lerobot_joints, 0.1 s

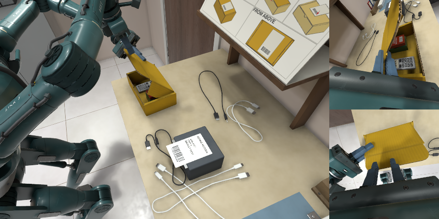R joints 117 4 -94 72 104 -92 69, 499 38 222, 23 -1 -97, -1 -100 0, 30. L joints 111 47 -126 98 6 24 41, 546 82 126, 32 -87 -38, -75 2 -67, 6. Torso joints 265. Base. Camera 371 -609 624, 22 62 -75, 91 -42 -8
{"right_j1.pos": 117.2, "right_j2.pos": 4.2, "right_j3.pos": -93.6, "right_j4.pos": 72.5, "right_j5.pos": 103.7, "right_j6.pos": -92.0, "right_j7.pos": 68.7, "right_grip.pos": 27, "left_j1.pos": 111.1, "left_j2.pos": 46.7, "left_j3.pos": -125.9, "left_j4.pos": 97.6, "left_j5.pos": 5.6, "left_j6.pos": 23.9, "left_j7.pos": 41.0, "left_grip.pos": 5, "t1.pos": 264.9, "forward.pos": 0.0, "left.pos": 0.0, "turn_left.pos": 0.0}

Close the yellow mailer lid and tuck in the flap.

{"right_j1.pos": 116.2, "right_j2.pos": 3.5, "right_j3.pos": -94.1, "right_j4.pos": 71.8, "right_j5.pos": 102.5, "right_j6.pos": -90.8, "right_j7.pos": 68.6, "right_grip.pos": 27, "left_j1.pos": 110.4, "left_j2.pos": 47.0, "left_j3.pos": -125.3, "left_j4.pos": 97.6, "left_j5.pos": 5.9, "left_j6.pos": 23.9, "left_j7.pos": 40.6, "left_grip.pos": 0, "t1.pos": 264.9, "forward.pos": 0.2, "left.pos": -0.2, "turn_left.pos": 0.0}
